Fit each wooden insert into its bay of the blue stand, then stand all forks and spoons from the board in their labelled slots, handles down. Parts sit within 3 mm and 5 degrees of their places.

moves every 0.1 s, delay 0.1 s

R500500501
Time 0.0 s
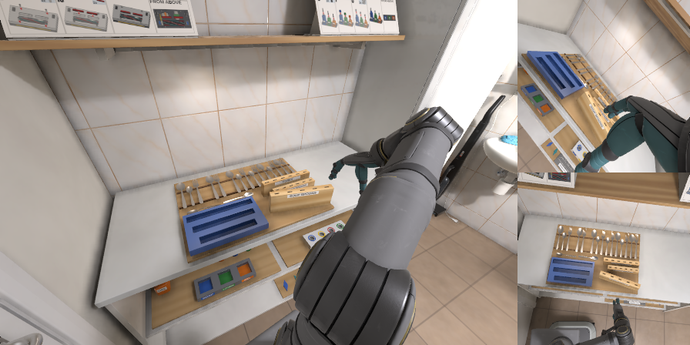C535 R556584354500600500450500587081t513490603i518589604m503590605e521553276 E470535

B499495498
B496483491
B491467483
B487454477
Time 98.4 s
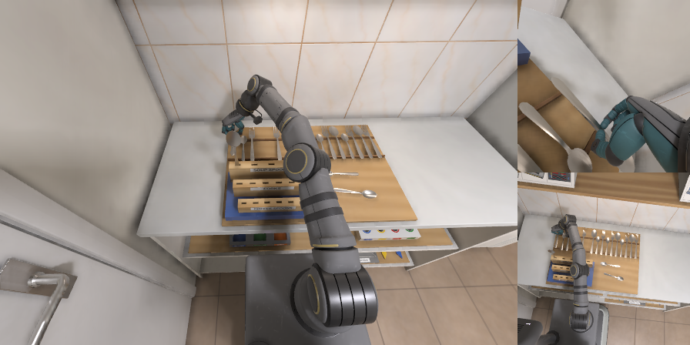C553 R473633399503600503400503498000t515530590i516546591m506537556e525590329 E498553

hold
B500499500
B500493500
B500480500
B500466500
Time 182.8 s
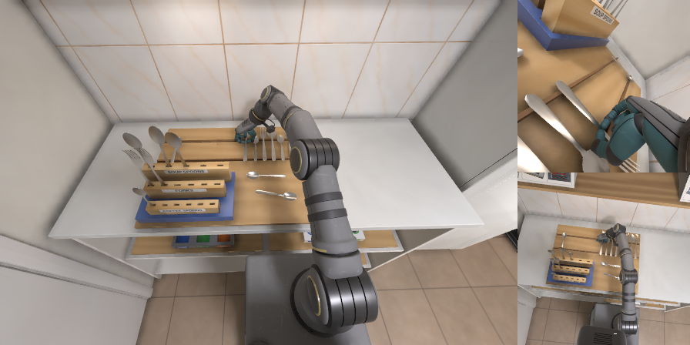C553 R488641395505600504400505497000t515530590i515547592m506537555e531581322 E498553

R494441485517498495500
R490434477522498494500
R487432472524498493500
R484433467526499494500
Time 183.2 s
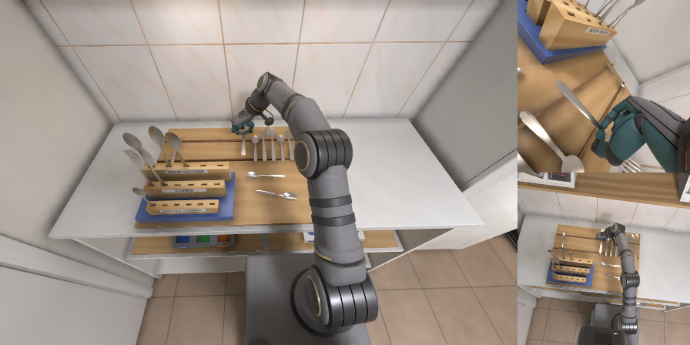C553 R486625392509598518401510497000t515530590i515547592m506537555e531567313 E498553

R481435463526500495500
R478438459527500497500
R475441456526500499500
R472445453526499501500
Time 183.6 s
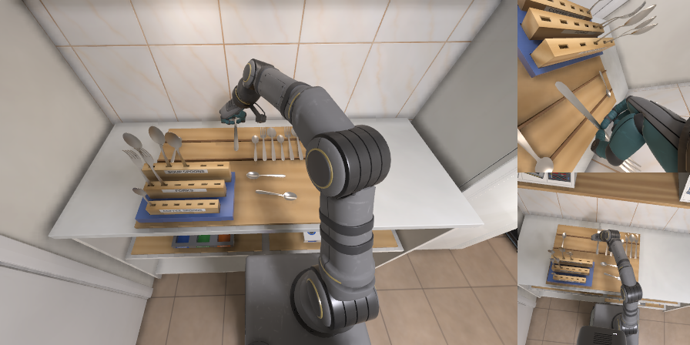C553 R481605382514589544401516500000t515530590i515547592m506537555e531550293 E498553

R470449450526499503500
R468455448526497505500
R467462446525496507500
R466470447524494509500
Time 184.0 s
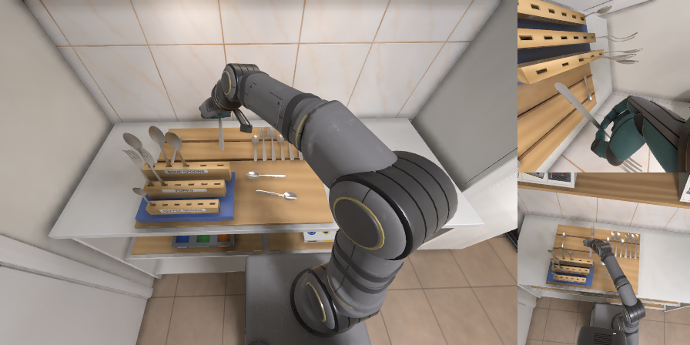C553 R471588368512573567401514503000t515530590i515547592m506537555e534543273 E498553

R466477448523492510500
R468485451522490511500
R470491453522488511500
R472498457521487511500
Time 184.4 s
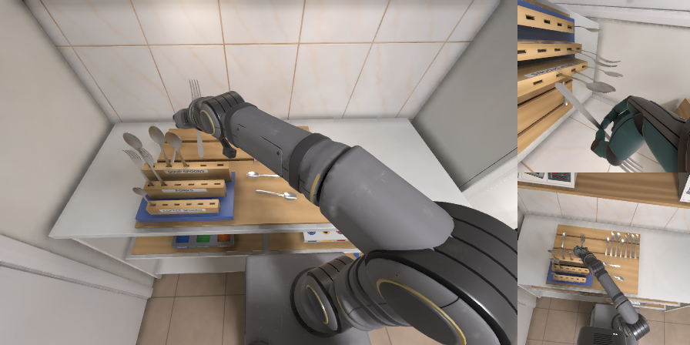C553 R460579353500554584400504498000t515530590i515547592m506537555e539542258 E498553

R475503461520486511500
R478507466519485510500
R480511470519483509500
R483514474519483508500
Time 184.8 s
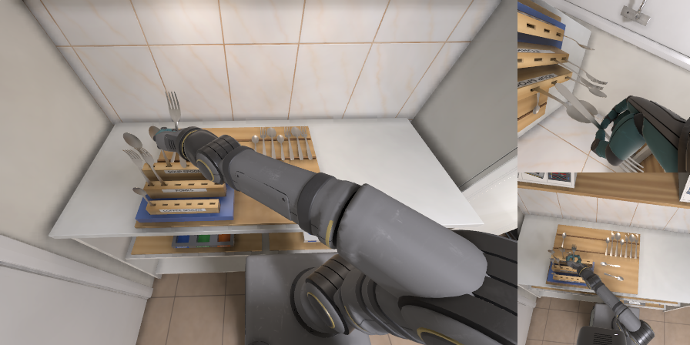C553 R451579340483534593402494484000t515530590i515547592m506537555e544543254 E498553

R485517476519482507500
R488519480519482507500
R490521483519481506500
R492522486519481505500
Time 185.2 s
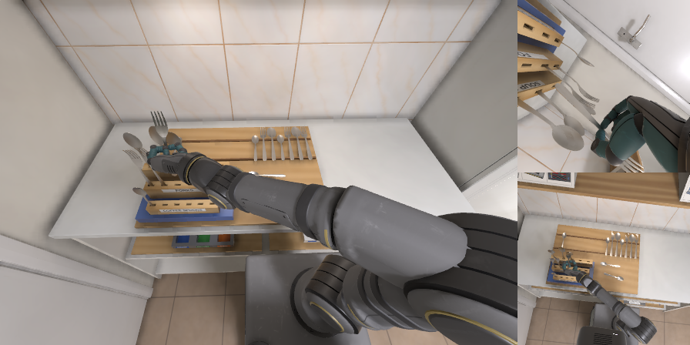C553 R446583333464513592407492465000t515530590i515547592m506537555e545543257 E498553

R494522489519481504500
R497521493518484504500
R499519497517486503500
R500520501512491503500
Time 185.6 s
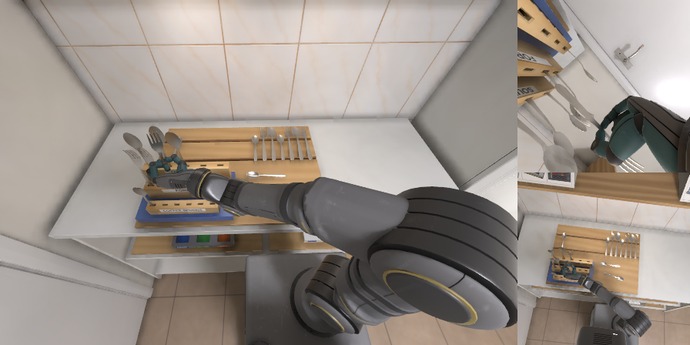C553 R443589328447492584416497446000t515530590i515547592m506537555e538542264 E498553

R501519503
R501515504503498501500
hold
hold
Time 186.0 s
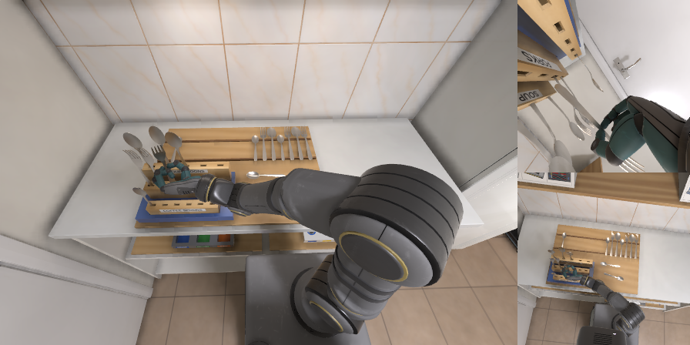C553 R442595328440483578420501440000t515530590i515547592m506537555e532543270 E498553

hold
hold
Rt500503499i501496499
hold
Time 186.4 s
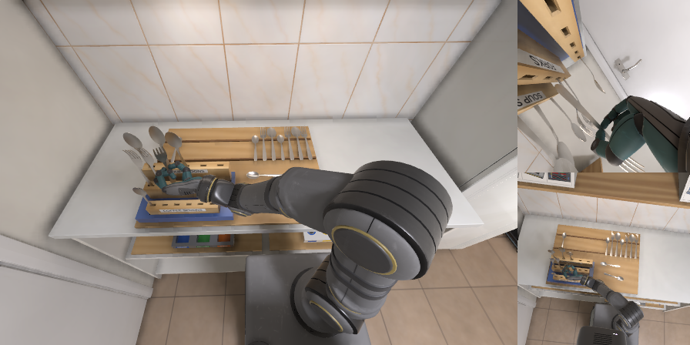C553 R443596329440482578420501440000t515530590i515547592m506537555e531543271 E498553

hold
hold
hold
hold
R499500503498507499500
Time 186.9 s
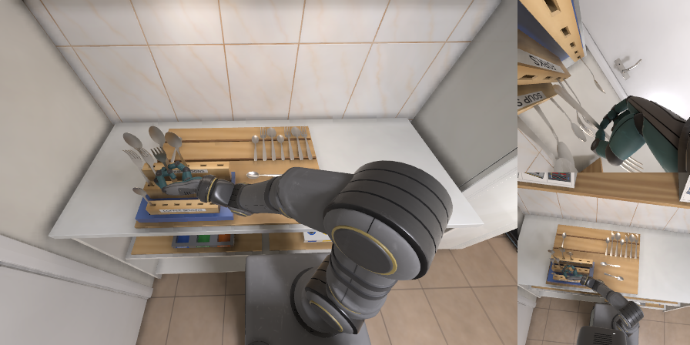C553 R442596329440482578420501440000t515530590i516546592m506537555e531543271 E498553

R497500505495514498500
R496500506493519497500
R495501506491522496500
R495501506491522496500
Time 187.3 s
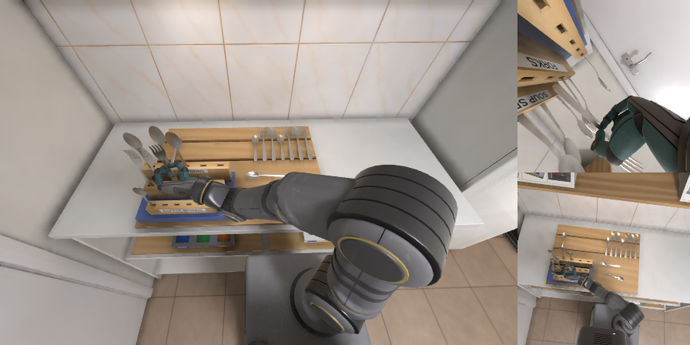C553 R442596330451487586413500451000t515530590i516546592m506537555e531543270 E498553

R494501505491523496500
R494501506491523496500
R495502505491522496500
R496504504493516497500
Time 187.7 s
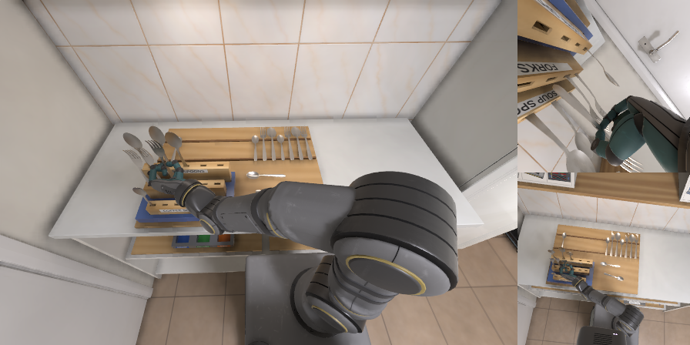C553 R440596333473497596404501473000t515530590i516546592m506537555e531543268 E498553

R498506502
R500507501
R501508501
hold
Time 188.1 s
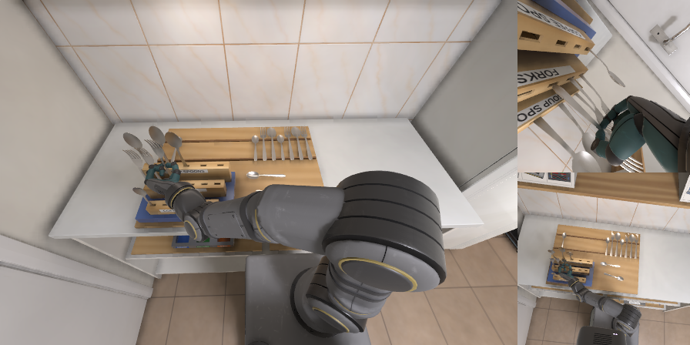C553 R440598333484502599401502484000t515530590i516546593m506537555e529543268 E498553

hold
hold
hold
R501511502
R501521502
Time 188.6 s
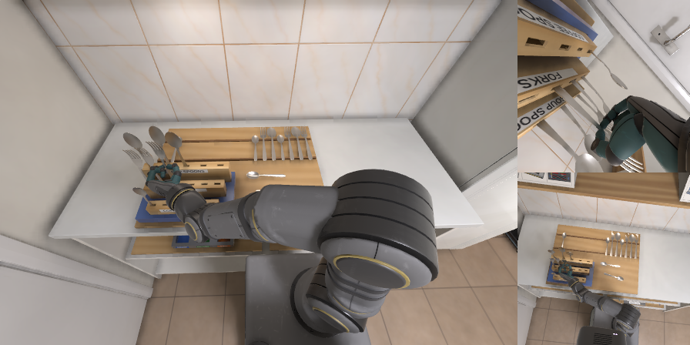C553 R440600333484502599401502484000t515530590i516546593m506537555e528544269 E498553

R501528502501500500500
R501527501502500501500i500496497
R501521501502500501500
R501515500
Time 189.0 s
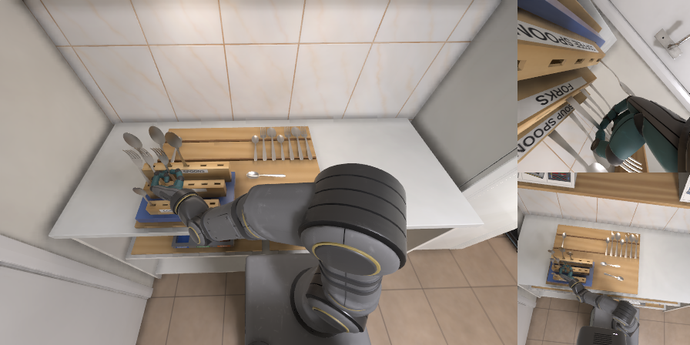C553 R440606334484501599401502484000t515530590i516546592m506537555e523545272 E498553

R501508500500500500500
R501504500498500500500
hold
hold
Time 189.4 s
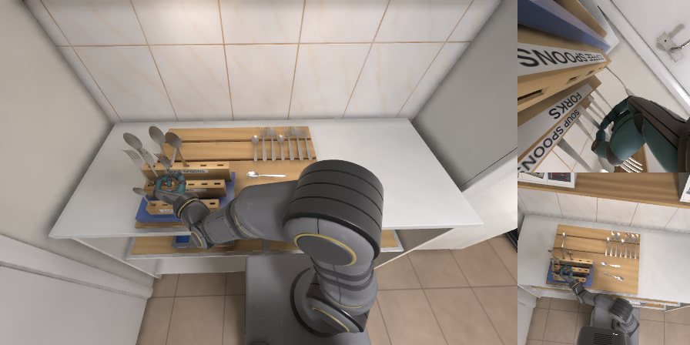C553 R440610333484500599401501484000t514530590i515546592m506537555e520546274 E498553

hold
hold
hold
R501501502
hold
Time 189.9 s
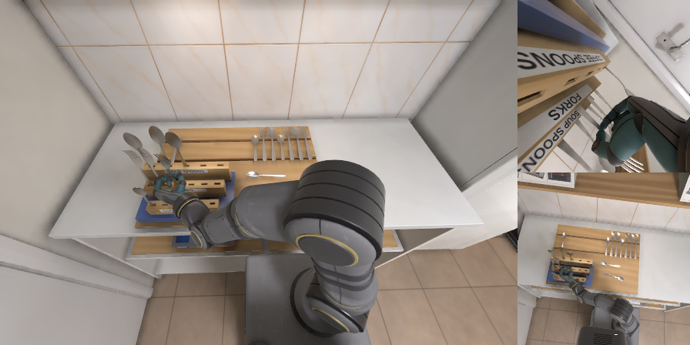C553 R440610333484501599401501484000t514530590i515546592m506537555e520546274 E498553

hold
hold
hold
hold
hold
R501500501
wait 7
Rt501502500i501497498
Rt500501500i500499500
Rt500499500i500501500
Rt500498500i500502500
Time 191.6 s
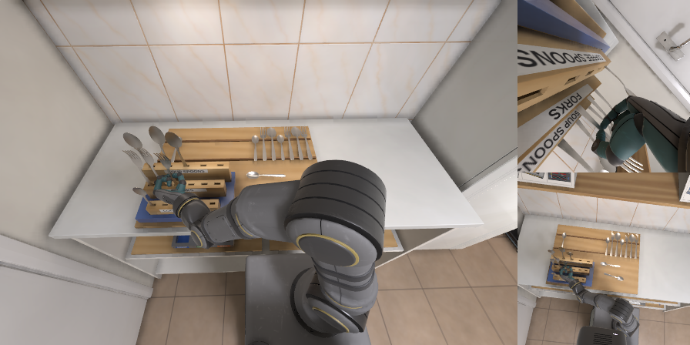C553 R440610334484502599401501484000t514530590i516547592m506537555e521546274 E498553

Rt500497500i500503500
Rt500497500i499504500
Rt500497500i499505499m500500504
Rm500500505
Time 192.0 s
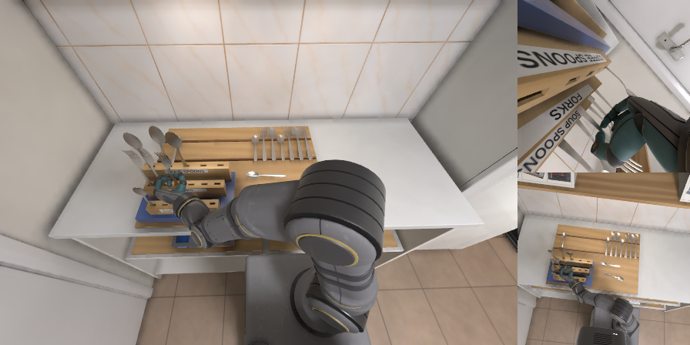C553 R440610334484502599401501484003t514527590i515549592m506537555e521546274 E498553

Rm500500505
Rt501500500m500500504
hold
hold
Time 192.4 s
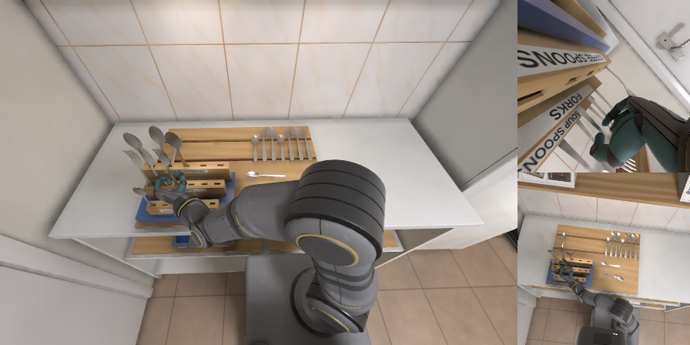C553 R440610334484502599401501484007t514526590i515553591m506537560e521546274 E498553

hold
hold
R501500498
R501500494
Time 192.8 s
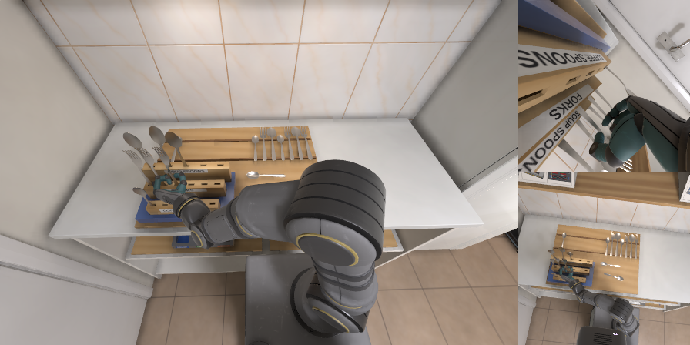C553 R440610334484502599401501484007t515526590i515553591m506537562e521546274 E498553

R501500487
R501498481
R501489483
R501478489
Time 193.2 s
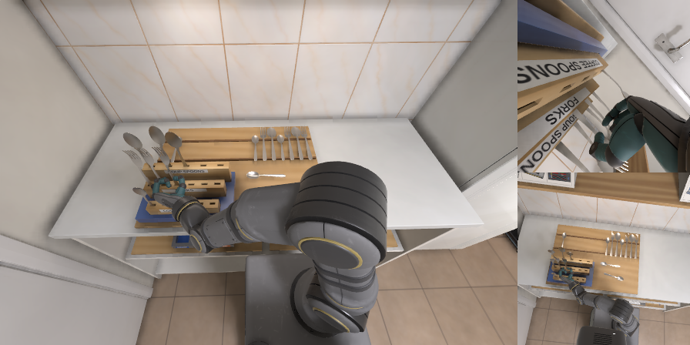C553 R440610331484502599401501484007t515526590i515553591m506537562e521546273 E498553

R501467496
R501463499
R501465500
R501472501
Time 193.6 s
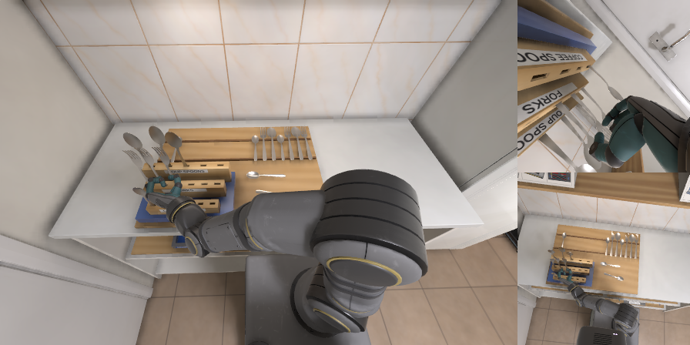C553 R440602328484502599401501484007t515526590i515553591m506537562e527544268 E498553

R501482501
hold
hold
hold
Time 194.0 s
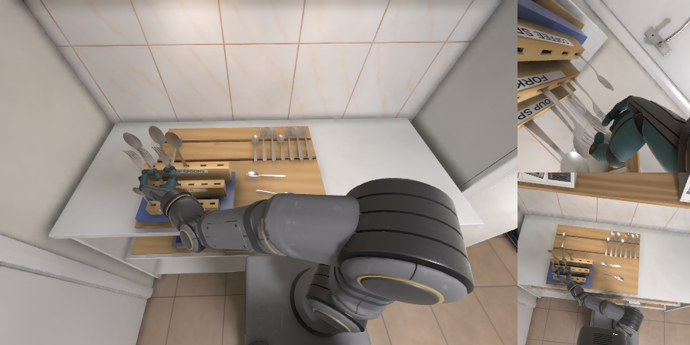C553 R440596328484502599401501484007t515526590i515553591m506537562e532543266 E498553

hold
B500501500
B500508500
B500521500
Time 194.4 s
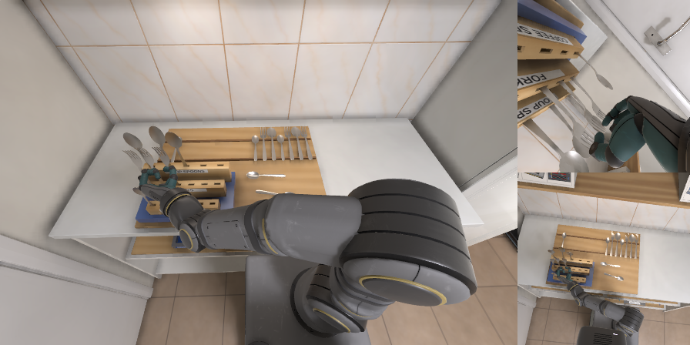C553 R440595328484502599401501484007t515526590i515553591m506537562e532543266 E498553

B500537499
B500550499
B500558498
B500560499
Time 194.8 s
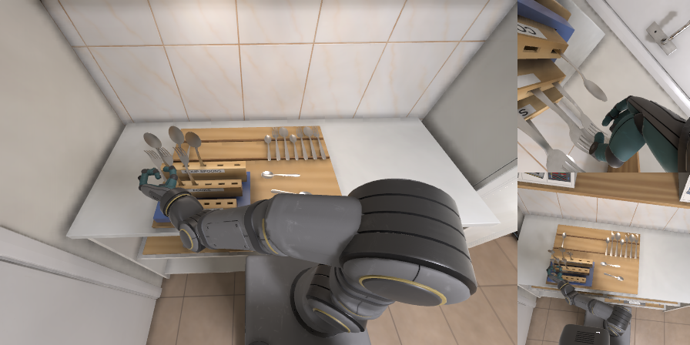C554 R434600326484502599401501484007t515526590i515553591m506537562e529548263 E498553

B500558499
B500551499
B500540499
B500526499
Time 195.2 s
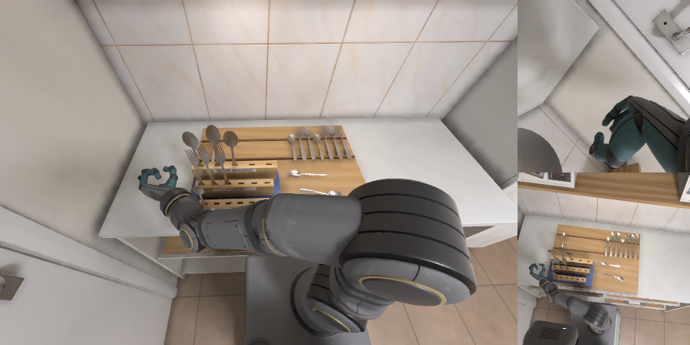C553 R439598329484502599401501484007t515526590i515553591m506537562e533546266 E498553

hold
R503499501
hold
hold
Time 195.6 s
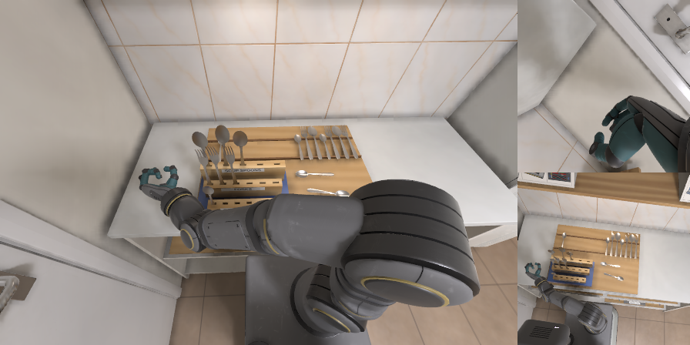C553 R440598328485502599401501485007t515526590i515553591m506537562e531546265 E498553

hold
hold
hold
R505494507500498499500
R510486514499496497500
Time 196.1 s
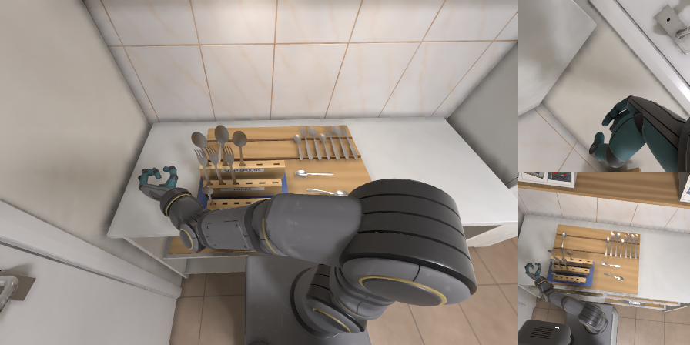C553 R441598328483502599401501483007t515526590i515553591m506537562e533546266 E498553

R517470520496495494500
R524456522491496492500
R531450526486499490500
R534453529482503490500
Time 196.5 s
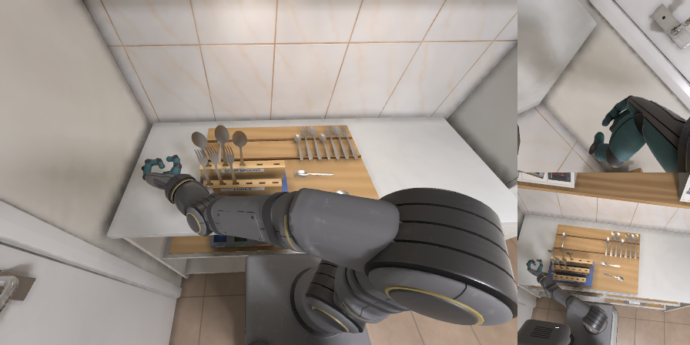C553 R444592332479506598402505479007t515526590i515553591m506537562e540545262 E498553

R532463529480505491500
R527474528480505493500
R524484528480506494500e472503479
R524493532479507494500e470501495
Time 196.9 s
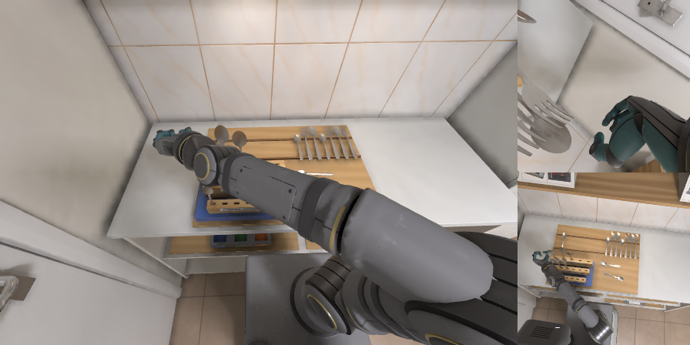C553 R454580341485526595402512482007t515526590i515553591m506537562e544546252 E498553

R527499537477510494500
R528504540476511494500
R527508542476512494500
R526511542476511495500
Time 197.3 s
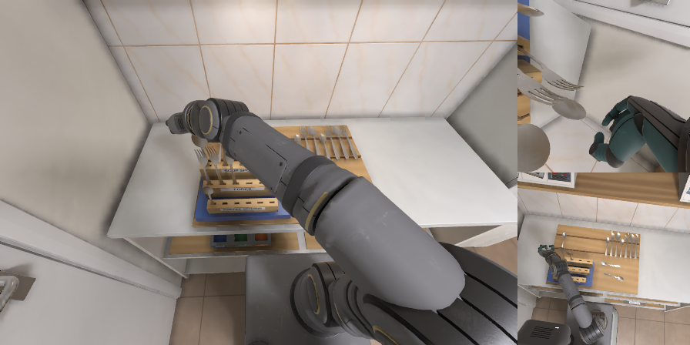C553 R461579351495548588402514486007t515526590i515553591m506537562e536546252 E498553

R524515543476511496500
R522518543476511497500
R520523544476511497500
R518527544476511498500
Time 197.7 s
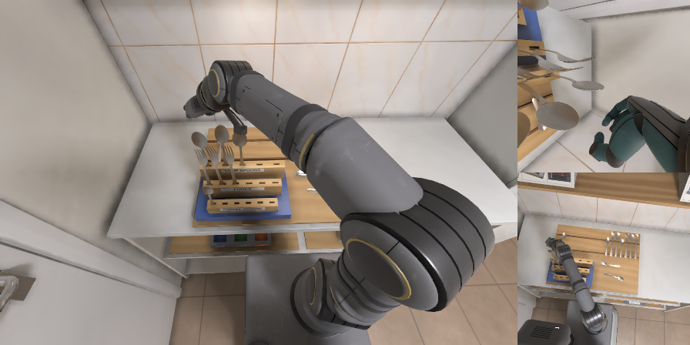C553 R468584363507568573402517494007t515526590i515553591m506537562e535546269 E498553

R514533544475510499500
R511538543475509500500
R506545542475507502500
R501551540475506504500
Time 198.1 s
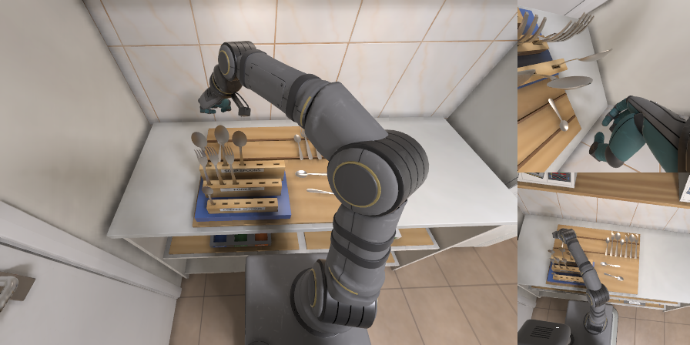C553 R473593375515585551402518499007t515526590i515553591m506537562e537551291 E498553

R494558536476504506500
R488564530477502508500
R482567523479500511500
R478570515481498512500
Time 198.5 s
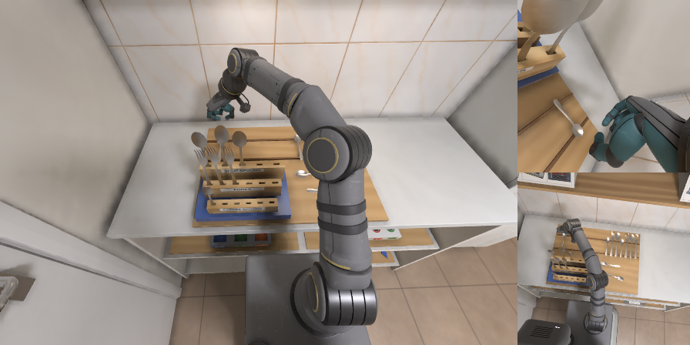C553 R472610386512596526401513500007t515526590i515553591m506537562e534566310 E498553

R478569508484497511500
R482565503487497509500
R488556501491498506500
R494543500
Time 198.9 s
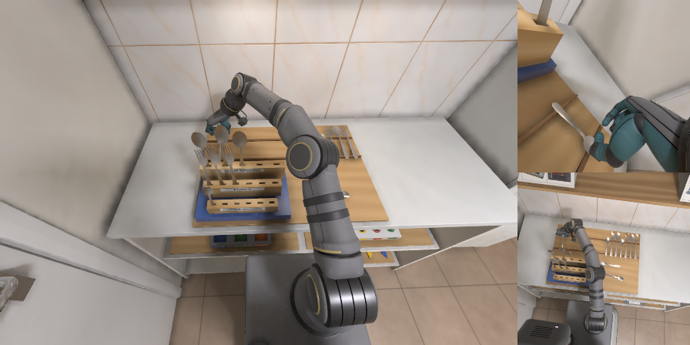C553 R465631389501600508400501497007t515526590i515553591m506537562e529583321 E498553

R497530500
hold
hold
R501502500
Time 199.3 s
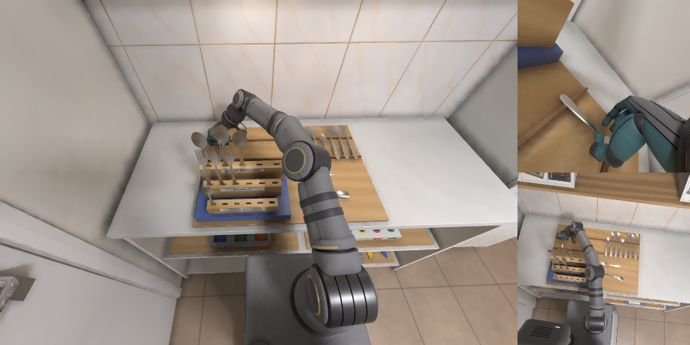C553 R463643389498600503400498496007t515526590i515553591m506537562e529589324 E498553

hold
hold
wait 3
R501499499
hold
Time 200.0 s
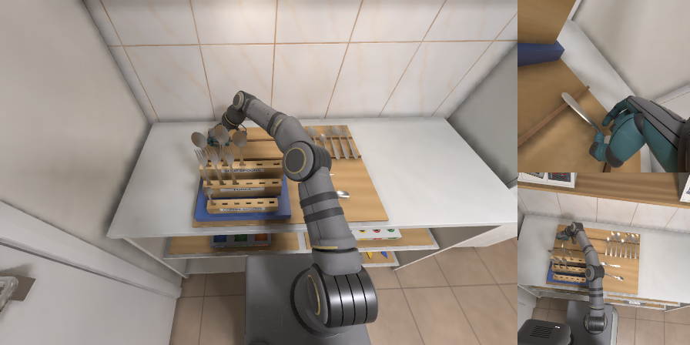C553 R463644389498600503400498496007t515526590i515553591m506537562e529589324 E498553

hold
hold
R500502498t500502500i500498500
R500505496t500505500i501495500
hold
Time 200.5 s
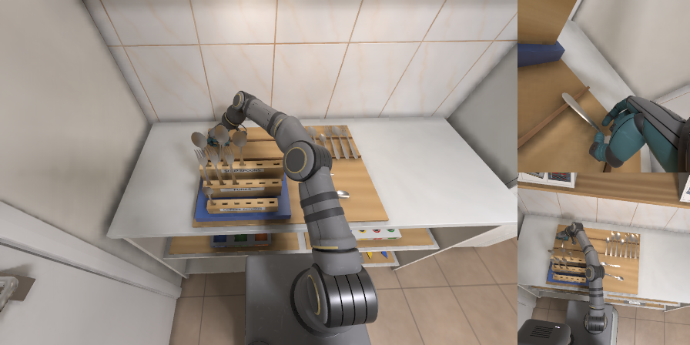C553 R463644388498600503400498496006t515526590i515553591m506537562e529589324 E498553

R501503497i501495500
Rt500502500i500495500
Ri500495500
Rt500499499i500499499
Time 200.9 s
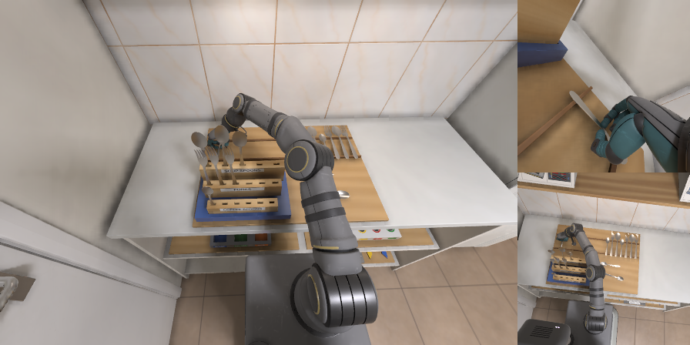C553 R463645387498600503400498496000t515530590i516548592m506537562e530588323 E498553

R501500500t500501499i500498498m500500498
Rt500502498m500500497
Rt500504499i500497499
Rm500500497
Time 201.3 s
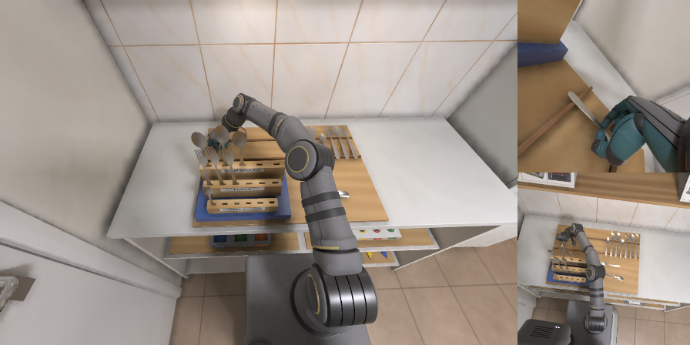C553 R463645387498600503400498496000t515530590i516546591m506537560e530588323 E498553

hold
R501499500m500500497
R501497500
R500492500m500500498
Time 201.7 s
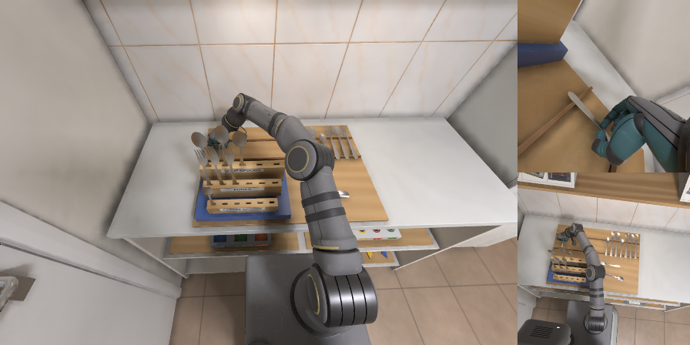C553 R463645387498600503400498496000t515531590i516546592m506537557e530588324 E498553

R500486500
R500479500i501496498
R501475500
R501474500
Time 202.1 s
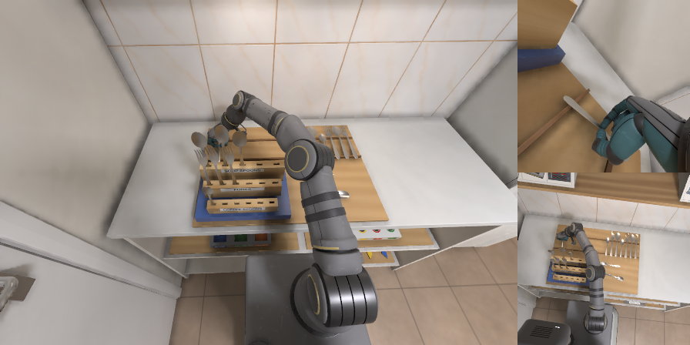C553 R462642388498600503400498497000t515531590i516546592m506537555e528587323 E498553

R501480500
hold
hold
hold
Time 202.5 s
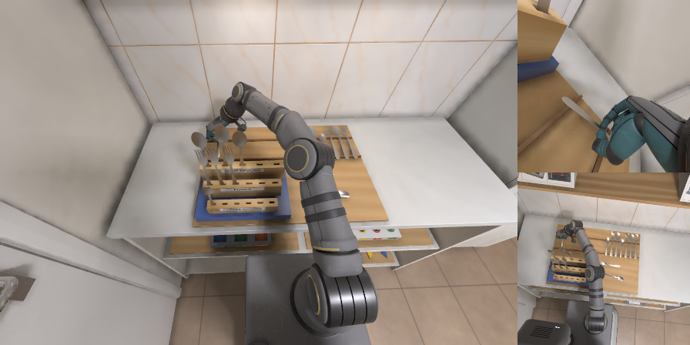C553 R463635387498600503400498496000t514531590i516546592m506537555e529585322 E498553

hold
hold
B500497500
B500489500
B500478500
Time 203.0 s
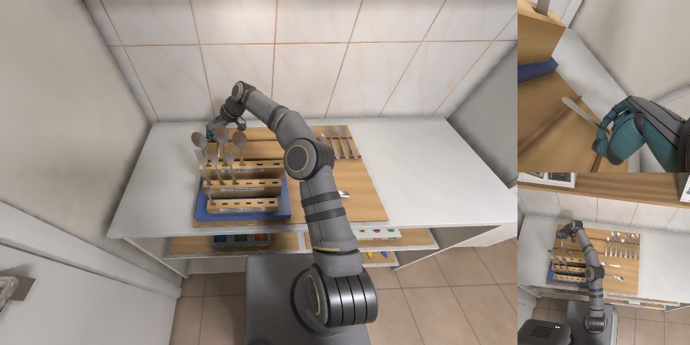C553 R463635387498600503400498496000t514531590i516546592m506537555e529585322 E498553

B500466500
B500455501
B500445501
B500438501
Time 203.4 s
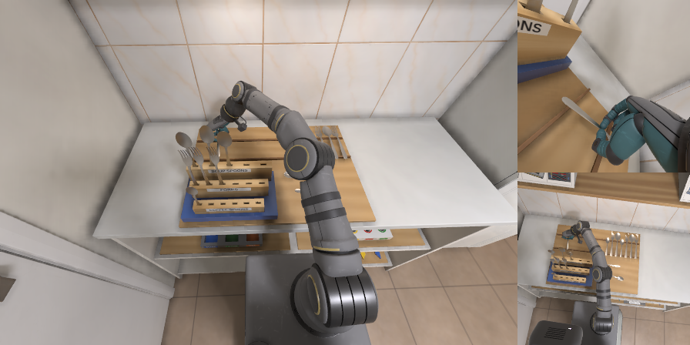C554 R466635386498600503400498496000t514531590i516546592m506537555e533586321 E498553

B500434500
B500432501
B500431501
B500433501
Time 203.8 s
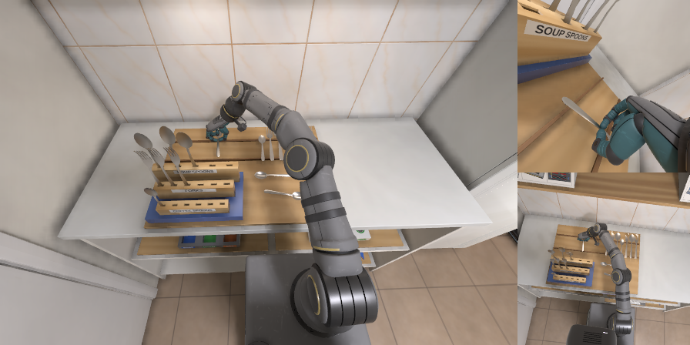C553 R467633390498600503400498496000t514531590i516546592m506537555e532584325 E498553

B500437500
B500444500
B500452501
B500462501
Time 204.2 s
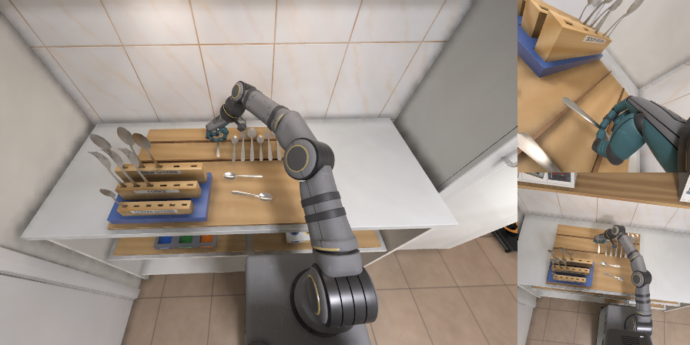C554 R464637388498600503400498496000t514531590i516546592m506537555e530587322 E498553

B500473500
B500485500
hold
hold
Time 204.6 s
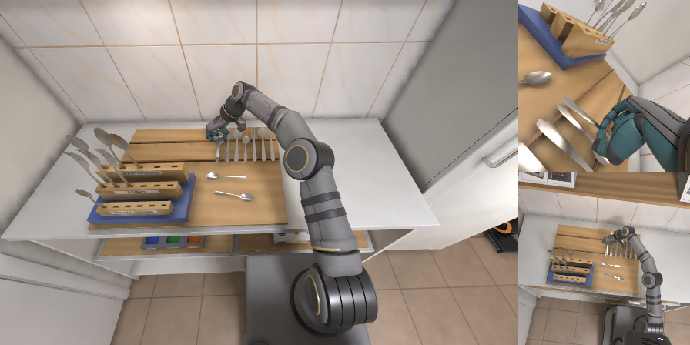C553 R464632388498600503400498496000t514531590i516546592m506537555e529582322 E498553

hold
hold
hold
R497494497504500500500
